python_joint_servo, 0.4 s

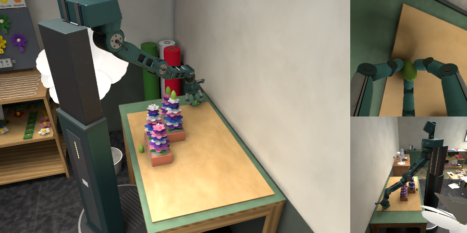R joints 1 45 28 17 -46 121, 644 -37 780, 2 -31 -95, -72 -66 20, 22, tips 0 -19 152, 16 9 151, -17 10 151. Torso joints 703. Base. Camera -620 -1025 1731, 61 57 -55, 67 -74 -1
arm.servo_j([0.026, 0.788, 0.497, 0.288, -0.799, 2.110])
arm.gripper.move(0.022)
arm.move_thumb(0.000, -0.019, 0.152)
arm.move_index(0.016, 0.009, 0.151)
arm.move_middle(-0.017, 0.010, 0.151)
torso.move(0.703)
base.move(0.000, 0.000, 0.000)

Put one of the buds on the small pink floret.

arm.servo_j([0.029, 0.753, 0.701, 0.267, -0.968, 2.148])
arm.gripper.move(0.007)
arm.move_thumb(0.000, -0.009, 0.148)
arm.move_index(0.005, 0.003, 0.146)
arm.move_middle(-0.005, 0.003, 0.146)
